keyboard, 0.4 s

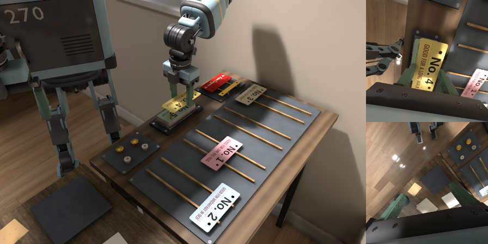R -358 372 461, 0 100 0, 95 0 32, 110. L -13 543 772, 1 100 0, 75 -1 -66, 57. Base. Camera 627, -1 64 77, 100 2 0

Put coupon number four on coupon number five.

L> a14 f10 w5 x6
